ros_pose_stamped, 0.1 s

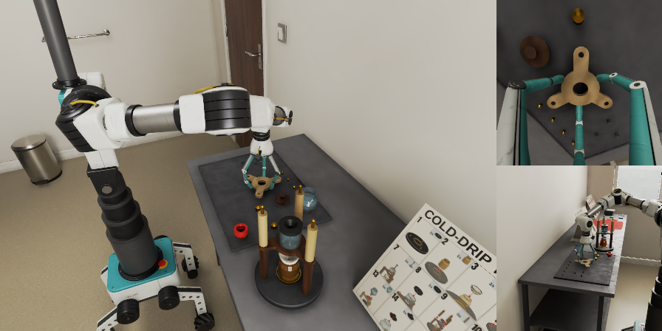R 549 -145 790, -1 0 -100, -51 86 1, 73, tips 0 -40 198, 38 23 199, -38 22 199. Base. Camera 230 -982 1497, 25 78 -57, 94 -34 -5
pose: {position: {x: 0.5491, y: -0.1450, z: 0.7900}, orientation: {x: 0.263, y: -0.965, z: -0.002, w: 0.002}}
gripper: {position: 0.0732}
thumb: {thumb_x: 0.0000, thumb_y: -0.0404, thumb_z: 0.1984}
index: {index_x: 0.0380, index_y: 0.0230, index_z: 0.1992}
middle: {middle_x: -0.0382, middle_y: 0.0222, middle_z: 0.1993}
base: {forward: 0.0000, left: 0.0000, turn_left: 0.000}

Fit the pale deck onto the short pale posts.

pose: {position: {x: 0.5489, y: -0.1452, z: 0.7949}, orientation: {x: 0.263, y: -0.965, z: -0.002, w: 0.002}}
gripper: {position: 0.0586}
thumb: {thumb_x: 0.0000, thumb_y: -0.0181, thumb_z: 0.1937}
index: {index_x: 0.0048, index_y: 0.0033, index_z: 0.1903}
middle: {middle_x: -0.0043, middle_y: 0.0049, middle_z: 0.1912}
